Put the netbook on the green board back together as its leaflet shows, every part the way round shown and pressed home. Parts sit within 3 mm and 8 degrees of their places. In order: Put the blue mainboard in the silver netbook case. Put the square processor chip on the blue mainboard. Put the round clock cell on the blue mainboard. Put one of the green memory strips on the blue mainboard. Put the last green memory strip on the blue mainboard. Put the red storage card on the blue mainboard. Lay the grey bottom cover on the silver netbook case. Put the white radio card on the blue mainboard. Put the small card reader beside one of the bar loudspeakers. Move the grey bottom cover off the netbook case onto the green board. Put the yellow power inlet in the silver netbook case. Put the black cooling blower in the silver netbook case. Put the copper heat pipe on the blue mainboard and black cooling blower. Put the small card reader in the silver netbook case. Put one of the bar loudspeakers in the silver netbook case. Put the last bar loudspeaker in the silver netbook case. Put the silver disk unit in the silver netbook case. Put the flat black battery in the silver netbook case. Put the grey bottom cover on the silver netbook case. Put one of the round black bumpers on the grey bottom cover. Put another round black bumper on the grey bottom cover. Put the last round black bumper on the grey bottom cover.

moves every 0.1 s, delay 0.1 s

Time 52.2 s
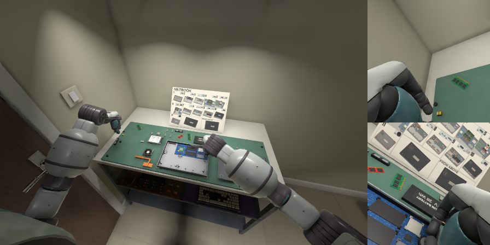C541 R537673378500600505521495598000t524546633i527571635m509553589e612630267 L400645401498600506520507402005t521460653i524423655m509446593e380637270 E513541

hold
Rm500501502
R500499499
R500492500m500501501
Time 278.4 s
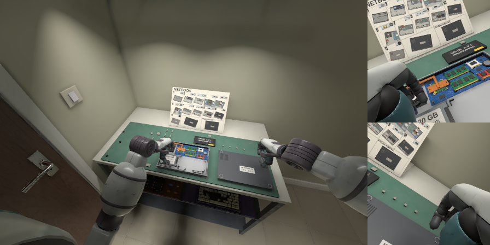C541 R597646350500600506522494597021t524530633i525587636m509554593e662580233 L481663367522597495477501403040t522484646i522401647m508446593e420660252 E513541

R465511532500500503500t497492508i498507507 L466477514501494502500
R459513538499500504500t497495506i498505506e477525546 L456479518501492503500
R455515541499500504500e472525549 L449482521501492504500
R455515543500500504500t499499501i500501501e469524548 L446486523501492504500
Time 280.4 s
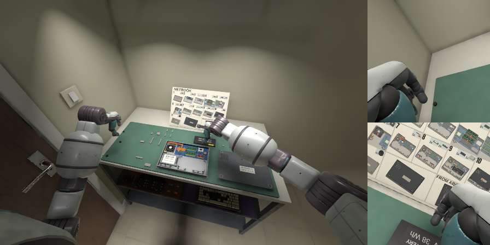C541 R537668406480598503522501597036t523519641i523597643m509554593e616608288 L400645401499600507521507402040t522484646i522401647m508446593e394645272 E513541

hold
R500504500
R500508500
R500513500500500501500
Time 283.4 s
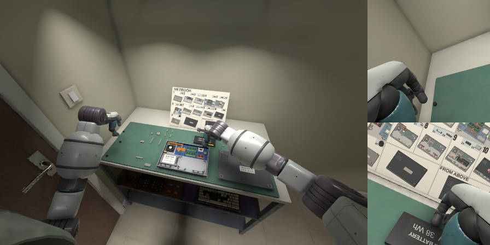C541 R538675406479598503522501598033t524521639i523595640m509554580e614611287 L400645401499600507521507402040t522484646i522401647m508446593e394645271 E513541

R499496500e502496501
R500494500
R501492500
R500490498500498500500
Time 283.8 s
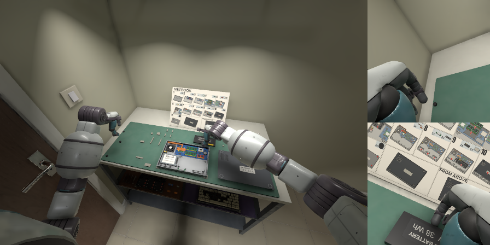C541 R538673406479598504522500597034t524521639i523595640m509556578e615610287 L400644401499600507521507402040t522484646i522401647m508446593e394645272 E513541

R499484497500495500500
R498480495500489500500
R496482491499482500500
R495486489499476500500
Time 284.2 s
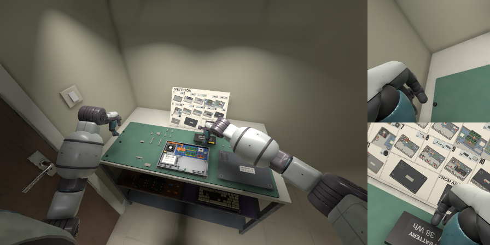C541 R537667405479598502512500599034t524521639i523595640m509556578e619605287 L400645401499600507521507402040t522484646i522401647m508446593e394645272 E513541

R494489488500473500500e516479502
R493491487500471500500e514478504
R493492486499470500500
R492493486499470501500
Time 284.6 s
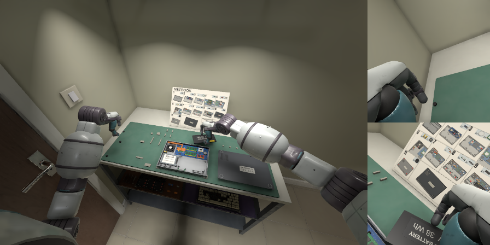C541 R534663399481598495474500597034t524521639i523595640m509556578e624597288 L400645401499600507521507402040t522484646i522401647m508446593e394645272 E513541

R492494486499470501500
R493495486499471501500
R492495486500471501500
R492497486500470501500
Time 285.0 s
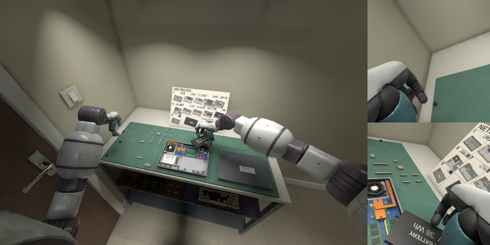C541 R531660393485598487438501578034t524521639i523595640m509556578e624594291 L400645401499600507521507402040t522484646i522401647m508446593e394645272 E513541

R492497486499470500500
R492497486499470500500e485498514
R492498486499471500500e483497515
R491499485499471500500e481499515
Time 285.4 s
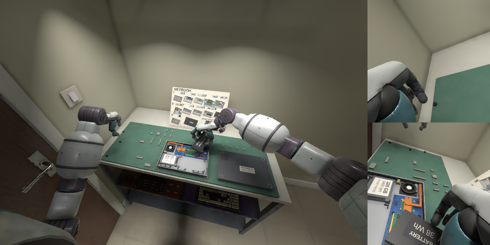C541 R529659387492598483411500546034t524521639i523595640m509556578e619594295 L400645401499600507521507402040t522484646i522401647m508446593e394645272 E513541

R492499485499470500500e479499516
R491499485500470500500e478498517
R491500485500470500500e478497517
R491500485499470499500
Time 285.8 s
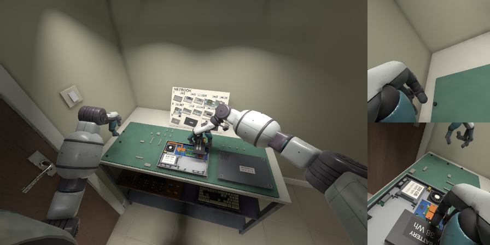C541 R526659381499598482400500507034t524521639i523595640m509556578e611594301 L400645401499600507521507402040t522484646i522401647m508446593e394645272 E513541

R492500485499470499500t499522493
R492500485500471499500
R492500485500471499500
R491501484499470499500e476494515
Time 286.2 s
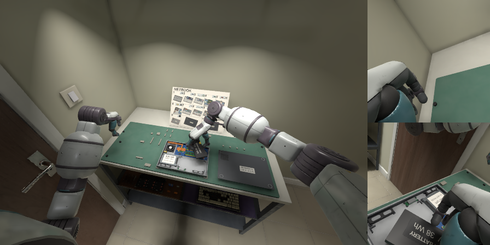C541 R523660375507598484406501467034t523521639i523595640m509556578e603593307 L400645401499600507521507402040t522484646i522401647m508446593e394645271 E513541

R492501484499470499500e477493515
R492502484500470499500e478494513
R491503484500471500500e479496511
R492503484500471500500e480495510
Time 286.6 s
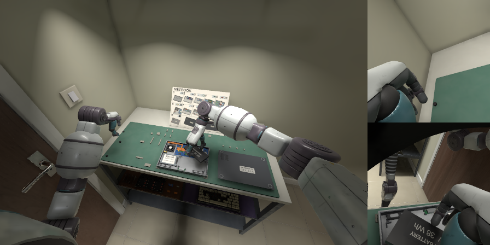C541 R520661369513598489427502431034t522521639i523595640m509556578e595591311 L400645401499600507521507402040t522484646i522401647m508446593e394645271 E513541

R492504484500470499500e480496510
R493506484500471499500e482497509
R492507485500473499500
R494510488500477499500
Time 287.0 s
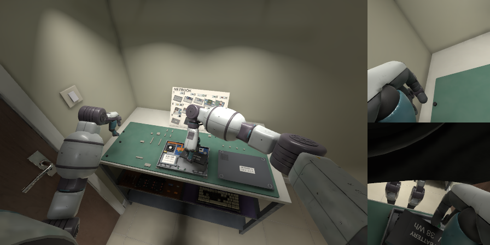C541 R517663363516599495460502408034t522521639i523595640m509556578e588590315 L400645401499600507521507402040t522484646i522401647m508446593e394645271 E513541

R495514491500483500500
R498517494499491500500
R500514497
R499508500500499499500
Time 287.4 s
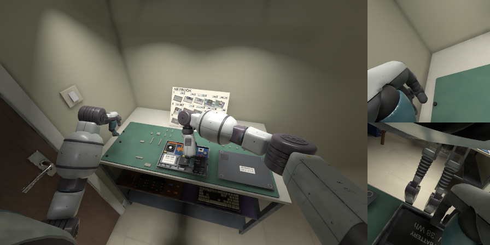C541 R516669360517599499480502402034t522521639i523595640m509556578e585592315 L400645401499600507521507402040t522484646i522401647m508446593e394645272 E513541

R499503501t502522494i503480494
R499501500
hold
hold
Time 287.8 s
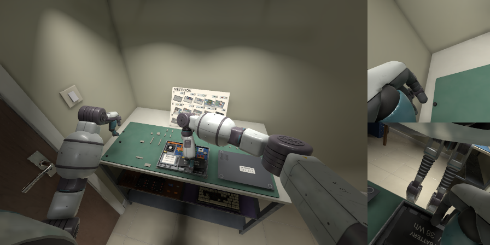C541 R516670360518598499480502402034t523521639i523595640m509556578e584592315 L400645401499600507521507402040t522484646i522401647m508446593e394645272 E513541

R500501500
R500502499500501500500
R500504499
R500505499501502500500
R499505500
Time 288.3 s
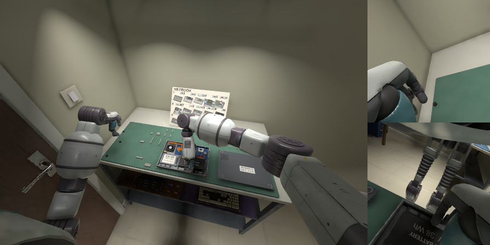C541 R516671360518598499479502402034t523521639i523595640m509556578e584593314 L400645401499600507521507402040t522484646i522401647m508446593e394645271 E513541

R500504500
R499503500
R500503499
hold
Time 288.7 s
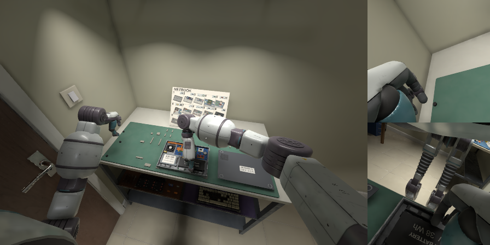C541 R515673360518598499478503402034t523521639i524595640m509556578e584594314 L400645401499600507521507402040t522484646i522401647m508446593e394645272 E513541

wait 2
Rt501517495i502485496
R499500499t500506499i500495499
Rt500500501i500500501
Rt500499502i500501502
R500499500i499502503
R500498500t499499502i499502503
R500495500t499498503i499502503m500500501
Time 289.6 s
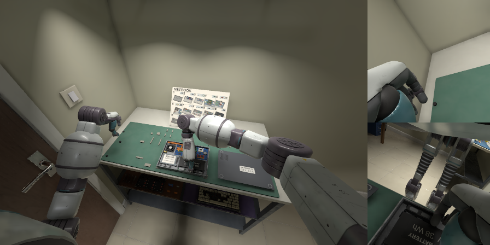C541 R515673360518598499478503402036t523519641i523596643m509556578e584594314 L400645401499600507521507402040t522484646i522401647m508446593e394645272 E513541

R500493500m500499506
R500487500m500500507e503491503
R500484500m500500507
R500488501m500500507
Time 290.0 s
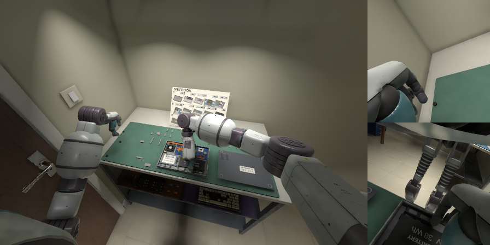C541 R515669359518598500478503402039t522518644i522598645m509556585e585591315 L400645401499600507521507402040t522484646i522401647m508446593e394645272 E513541

Rm500499506
Rm500499505
hold
R500499500
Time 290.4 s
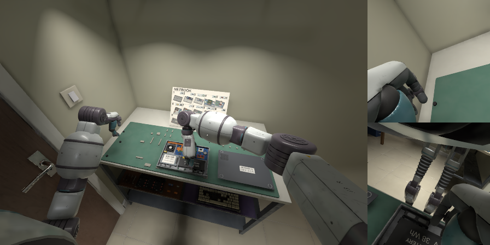C541 R515667360518598499478503402038t522518644i522598645m509555592e585591315 L400645401499600507521507402040t522484646i522401647m508446593e394645272 E513541

hold
hold
Le515506503
Le529512507
Le537514509
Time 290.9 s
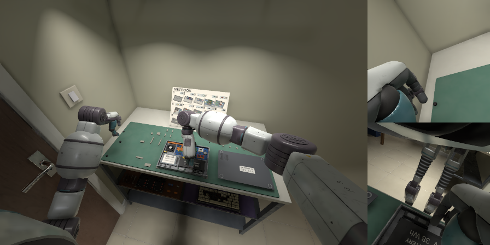C541 R516667360518598499478503402038t522518644i522598645m509554593e586590315 L400645401499600507521507402040t522484646i522401647m508446593e400647273 E513541

Le537512509
Le537510510
Le537508511
Le537507511
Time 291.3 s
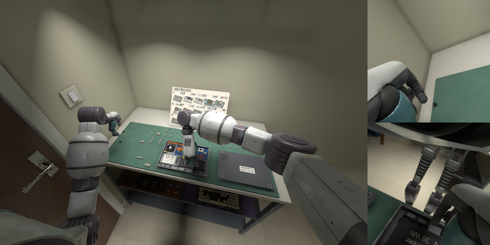C541 R515667360518598499478503402038t522518644i522598645m509555593e585591315 L400645401499600507521507402040t522484646i522401647m508446593e415652276 E513541

Le527504508
hold
hold
hold
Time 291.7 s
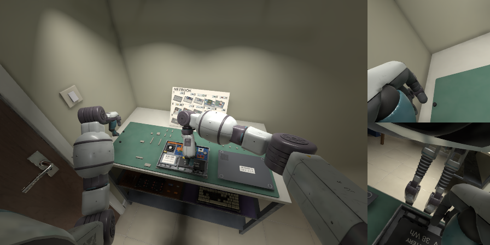C541 R515667360518598499478503402038t522518644i522598645m509555593e585591315 L400645401499600507521507402040t522484646i522401647m508446593e421653278 E513541

hold
hold
R507500501500504500500t500501498i500499498 L507501497t500499498i500501498
R515499502500508501500t502504492i502496492 L515501494500499500500t501495492i501504492
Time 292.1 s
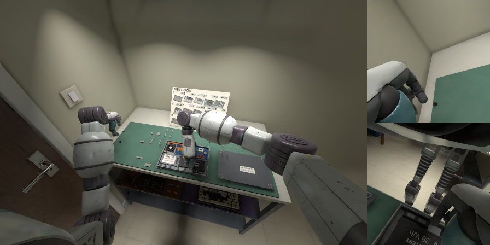C541 R515667360518598499478503403038t522518644i522598645m509555593e586591315 L400645401499600507521507402040t522483646i522401647m508446593e422653278 E513541

R526498503500514501500t502507490i502493491 L526502489500498500500t502492488i502507489
R534498503500519501500t501509492i502491493 L535502486500497500500t502491491i502509492e508507486
R544498504500525502500t500510497i501491498 L544504482499496500500t501491495i502509496e504508480
R550497506500530502500t500508499i501494500 L551506478499496499500t500491499i501510499e499507478
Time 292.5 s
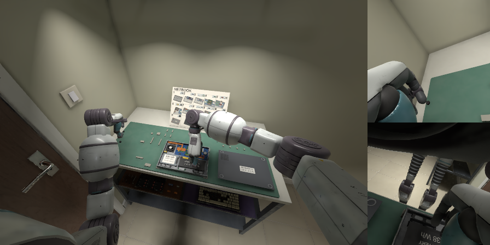C541 R526666360516599496457503410024t524527634i525589635m509555593e599592309 L411646396499600507524507403025t524474634i525410636m508446593e425656272 E513541

R555497507500532502500i501495500 L556506476499496498500i501505500e502507478
R556498506500533502500t501503500i501496500 L557507475499496499500t500496500i500504500e495505479
R558499505501533502500t501500500i500497500 L557507476499496499500t501500500i500502500e502505483
R558498506501534502500t500501500 L557507476499496499500t501500500e499503487
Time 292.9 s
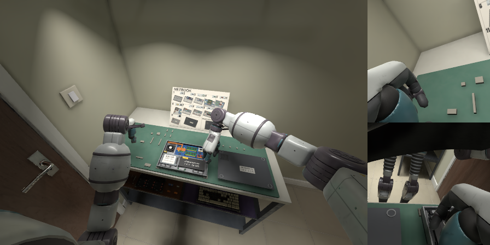C541 R548665363511599490422502438014t524534634i526582635m509555593e620592295 L434648386499600506530506405014t524466634i526418635m508446593e425658263 E513541

R557500505501533502500t500499499i500498499 L558508476499496498500t500502500e506504489
R557500506502533502500t500503498i501495498m500500498 L557509476499496499500t500498499i501503499m500500499e500502493
R557501506502533501500t500502500i500501500m500500501 L557509476499496499500t500499500i500501500m500499500e508503494
R557501505502534501500t500502500i500499500m500500499 L556509476499496499500t500498500i500501500m500499500e503501499
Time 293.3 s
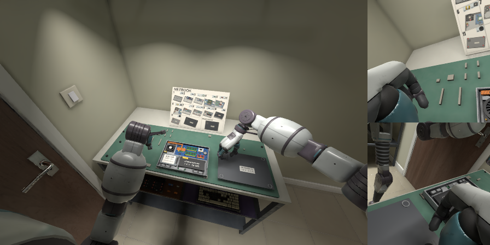C541 R571665365503599488402501480011t524535632i526578634m509555592e637591279 L457651376500600506536506407013t524466633i526420635m508446592e427660259 E513541

R556501505502533501500t500500501i500503501m500500501 L557508476499496498500i500498500m500500501e511502500
R557502504502533501500 L556509476499496499500i500499500e507500506
R556502505503533500500 L558510476499496499500e516502504
R556503505503534500500 L556510476499496499500e527504499
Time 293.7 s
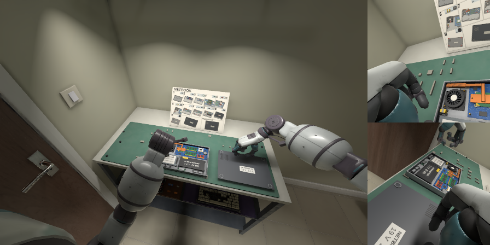C541 R594665367497599489404500527012t524535633i526581635m509554593e649589262 L480655366501600506541505409012t525465633i526419635m508446593e431660260 E513541

R555502505503533500500 L557510476499496498500e539505493
R554503504503532500500 L557510476499496498500e541505491
R547502504503528499500 L557510476500496499500e541503491
R538504503502523499500 L557512475499495499500e541502490
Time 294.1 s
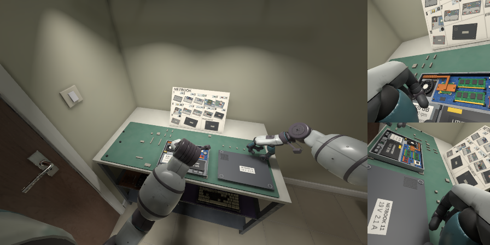C541 R616666369493600495425499567012t524535633i526581635m509554593e656585249 L503659356503600505547503412012t525465633i526419635m508446593e446662257 E513541

R526502503501517499500 L557511476499495499500
R519501502501512499500 L557510477499496499500e533498498
R509501501 L556511476500496499500e523496508
R503501500501502499500 L553511478500496499500e514495520
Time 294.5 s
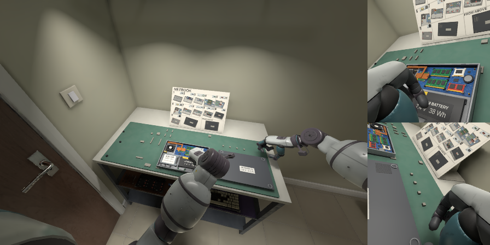C541 R626667370493600497442498582012t524535633i526581635m509554593e658584244 L526663346504600505553502415012t525465633i526419635m508446593e460662256 E513541

L546510480499497499500e510494525
L538508484499498499500e510494523
L528505488499498499500e512496511
L520504492
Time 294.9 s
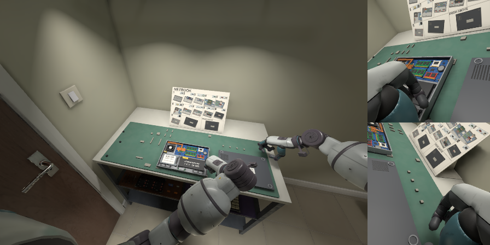C541 R626666370494600498443498582012t524535633i526581635m509554593e659583244 L544667338504600506556503417012t525465633i526419635m508446593e465659263 E513541

L511501496
hold
hold
hold
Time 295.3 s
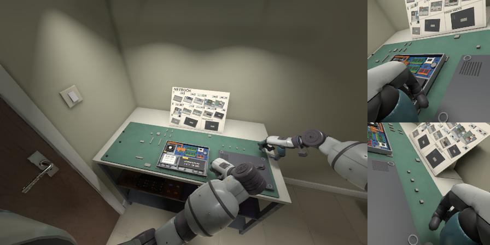C541 R626666370494600498442498582012t524535633i526581635m509554593e659583244 L548667336504600505557502418012t525465633i526419635m508446593e467659263 E513541

L500500500
L501501500
R499503499 L503503501e499499503
R496505497 L505507504e498498508
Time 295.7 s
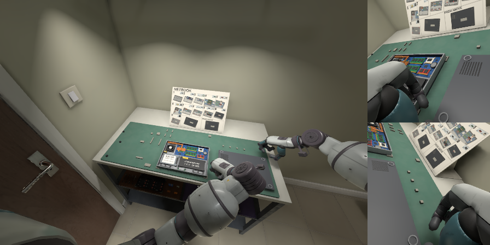C541 R626667370494600498442498582012t524535633i526581635m509554593e659583244 L548668336505600505557501418012t525465633i526419635m508446593e467659263 E513541

R494508496 L507510506500500499500e496497514
R493509495 L508513506e494496517
R493510494 L507512505e496497512
R493510494 L504511503e498499504
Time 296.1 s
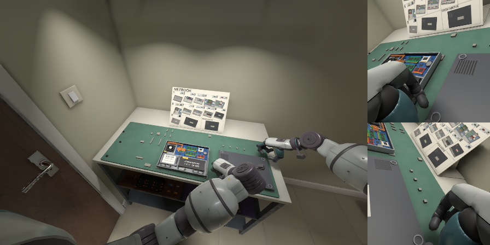C541 R624670368494600498442498582012t524535633i526581635m509554593e659584243 L551672338505600505557501418012t525465633i526419635m508446593e466658269 E513541

R495511496 L502509500
R498509498 L501506500
R500506500
R500506500 L500502500
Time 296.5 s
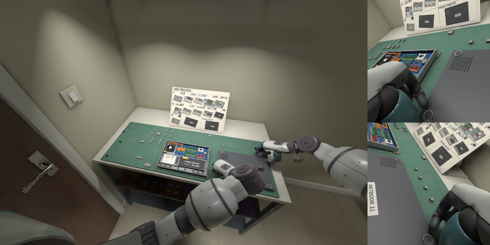C541 R623673367494600498442498582012t524535633i526581635m509554593e658586243 L552675339505600505557501418012t524464633i526419635m508446593e466658269 E513541

L500502500
R500502500
Ri499500500
Rt499500500
hold
Rt500504500i500497500 Lt500497501i500503501
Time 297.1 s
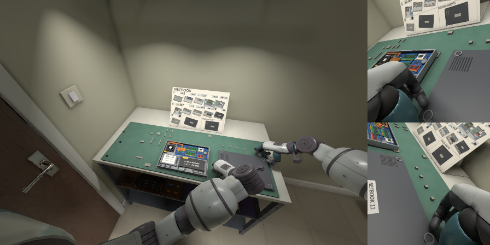C541 R623674367494600498442498582012t524535633i526581635m509554593e658586243 L552675339506600505557501418012t524464633i526419635m508446593e466658269 E513541

Ri500496501 Lt500496500i500504500
Ri500496501 Li500505500
Rt500502500i501496500 Li501505500
Rt500497500i501495500 Lt500498500
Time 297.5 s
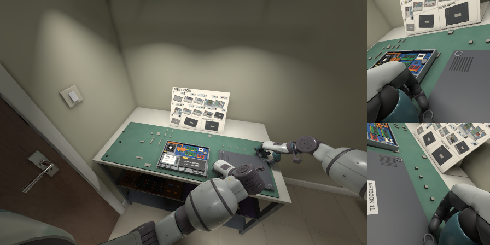C541 R623674367494600498442498582006t524539633i526577635m509554593e658586243 L552675339506600505557501418005t524461633i527424635m508446593e466658269 E513541

Ri501495500 Li501504501
Ri500496501 Lt500497500i500499500
Ri500496501 Lt500500501
Rt500502500i500499499 Lt500498499i500503499m500500498
Rt501506498i501496497m500500497 Lt501495497i501508497m500501496
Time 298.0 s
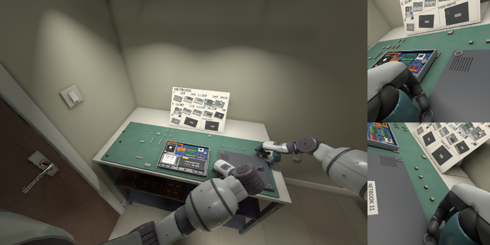C541 R622674367494600498442498582006t524536633i527572635m509554593e658586243 L552675339506600505557501418003t524459633i527425635m508446593e466658269 E513541

Rt501510497i502493496m500499496 Lt501491496i502511496
Rt501509497i502492496m500500496 Lm500500496
Rt500510497i501490496m500500496 Lm500500496
Ri501489495m500500496 L501501500500500500500t501490496m500500496
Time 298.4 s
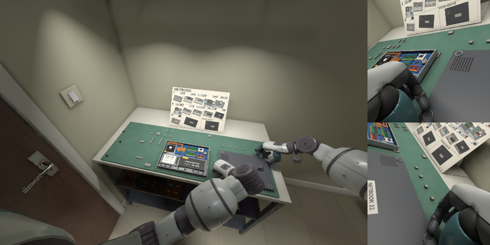C541 R623674367494600498443498582004t525539633i528572635m509554588e658586243 L552675339506600505557501418003t525459633i527426635m508446587e466658269 E513541

R500499500m500500496 L500499500m500500496
R501496501t501510496m500500496 L500496500
R499489501e503492500 L498489501m500500496
R495482502i502491495m500500496e504489501 L494482501
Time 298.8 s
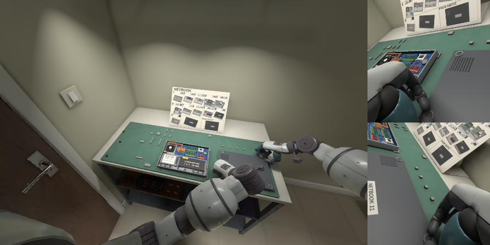C541 R622672367494600498442498582004t524538633i527572636m509554583e658585242 L552673339505600505557501418003t525460633i528426636m508446583e465658269 E513541

R485480503t501508497 L484481503i501510495m500500497e495501498
R474483506t501507497i502492496m500501497 L473484505m500499498e490504491
R463486509i501493497 L463487508e481505490
R457489510i501493496m500501499 L457490509m500498498
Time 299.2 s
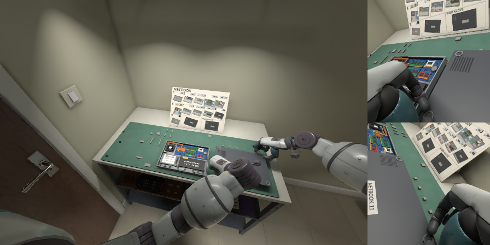C541 R613665369494600498442498582004t525538633i528572636m509555579e658582245 L543666341506600505557501418003t524460633i527426636m508445580e462659267 E513541

R455492511t500508497i501492496 L454493510500499500500
R454494511t500509496i501491495 L453495509
R454496511t501510496i502490495 L453497509
R454497510t501511495i502490494 L453497510e462500499
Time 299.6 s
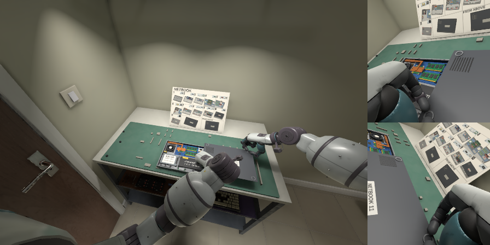C541 R594663373494600498442498582004t525539633i527572636m509556579e655584253 L524664345506600505558501418004t524460633i527426636m508444578e449660266 E513541

R454498510t501512495i502488494 L454498510e461499499
R453499511t500510496i501490495 L454499510e462498497
R453500511t500507497i501493497 L454501510t501491496i502508496e466499491
R453500510t500506498i501495498 L454501510t501492496e477503480
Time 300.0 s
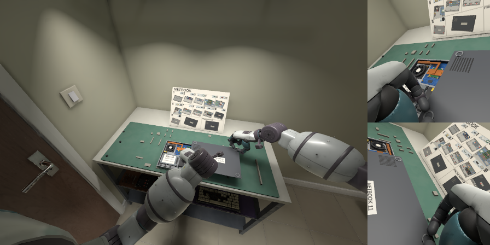C541 R576662378494600498442498582004t524539633i527571636m509556579e649588262 L505663350506600505558501418004t524460633i527426636m508444578e434660264 E513541

R454501510500499500500i501494497e483507525 L454502509t500496498i500504498e478503478
R454503510e481508525 L455503508t500495497i500505497e473500484
R454503511e479509525 L454503510t500496498i500504498e466495490
R454506510e477511523 L454506511501499500500e465494490
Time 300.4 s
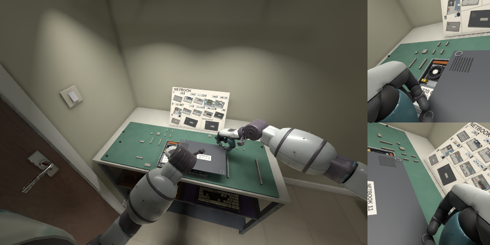C541 R557663382494600497442499581004t524539634i527571636m509556579e641591273 L487664354506600505558501418004t524460633i527426635m508444578e423659258 E513541

R456507509i501494497e477512522 L456508510
R461508508e478512519 L461509508t500494497i501505497
R469511506e481511514 L470511505t501495498
R479513505e486510510 L479512504i501504498
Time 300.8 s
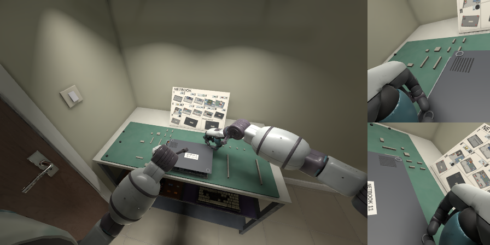C541 R541666386494600497442499581004t524539634i527571636m509556579e633596281 L471668357506600506558501419004t524460633i527426635m508444578e411657253 E513541

R489513502e492508504 L490513502i501505498
R496511500e496506500 L497511501t500495498i501504498
R500504500 L501505501i501505497
Rt500507497i501493497 Lt501493497i501506497
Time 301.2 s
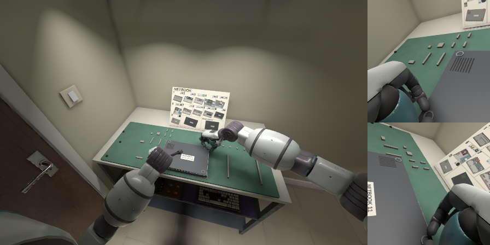C541 R538670387494600497442498581000t524544632i528566634m509556579e630598282 L468672358506600506558501419004t524460633i527426635m508444578e408656251 E513541

R501503499t501505498i501496498 Lt500495498i500504498
R500500500t500499502i500502503m500499514
Rt500501502i500501502 Li501504498
Rt499503502i499501502
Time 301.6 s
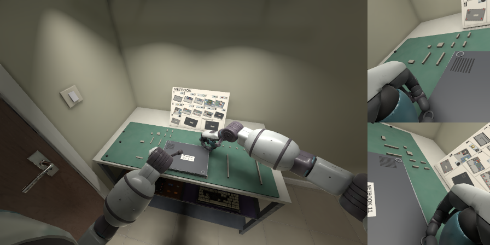C541 R538671387494600497442498581000t525545633i528565635m509554590e630598282 L468672358506600506558501419004t524460633i527426635m508444578e408656251 E513541

R500500500t500505500
Rt500505500
Rt500501499i500498499
R501500498t500498499i500500499
R502500495500501500500t500492501i499507500
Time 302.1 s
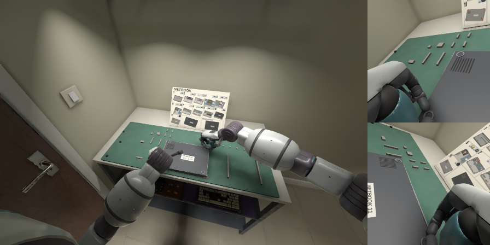C541 R538671387494600497442498581000t524549633i528566636m509555592e630598282 L468672358506600506558501419004t524460633i527426635m508444578e408656251 E513541

R502500495500502500500t500489500i498514500
Rt500489501i498513500
R500501500t500493500i499508500
R500505500t500497500
